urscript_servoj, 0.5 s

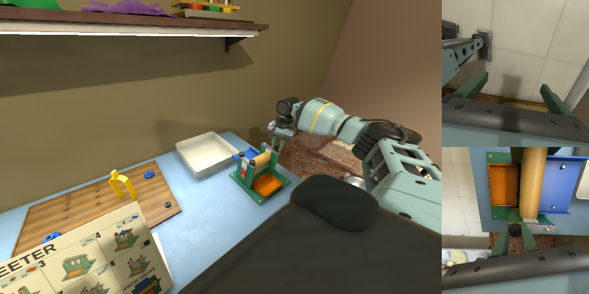R joints 85 76 -74 75 86 -90 -107, 426 -605 1017, 0 0 -100, 96 28 0, 25. L joints -5 15 -28 36 -158 17 -171, 14 324 417, -1 0 -100, 2 100 0, 110. Torso joints 506. Base. Camera 101 -49 1446, 67 -46 -59, -57 -82 0
servoj([1.4825, 1.3281, -1.2892, 1.3152, 1.5021, -1.5762, -1.8724]) # right
rq_move(196) # right
servoj([-0.0845, 0.2660, -0.4869, 0.6332, -2.7613, 0.2962, -2.9831]) # left
rq_move(0) # left
set_torso([0.506])
set_base([0.000, 0.000, 0.0000])

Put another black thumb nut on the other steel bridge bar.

servoj([1.4842, 1.3234, -1.2866, 1.3072, 1.4993, -1.5832, -1.8755]) # right
rq_move(215) # right
servoj([-0.0855, 0.2662, -0.4850, 0.6374, -2.7647, 0.2984, -2.9811]) # left
